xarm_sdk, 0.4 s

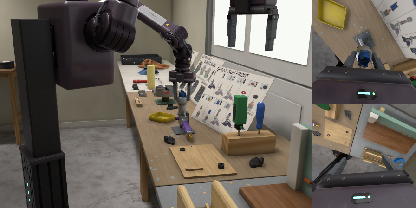R 304 -531 441, 0 0 -100, 0 -100 0, 110. L 529 20 161, 0 -1 -100, 54 -84 0, 51. Base. Camera -361 -1087 505, 54 80 -26, 83 -56 -1
right.set_servo_cartesian([303.6, -531.0, 441.2, -179.8, 0.1, 0.0])
right.set_gripper_position(850)
left.set_servo_cartesian([529.4, 19.8, 160.6, 179.8, 0.3, 32.6])
left.set_gripper_position(393)
base.move(0.0, 0.0, 0.0)

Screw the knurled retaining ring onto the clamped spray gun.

right.set_servo_cartesian([304.1, -530.6, 441.3, -179.8, 0.1, 0.0])
left.set_servo_cartesian([530.2, 20.8, 159.8, 179.9, 0.3, 33.0])
left.set_gripper_position(509)
base.move(0.1, 0.2, 0.0)
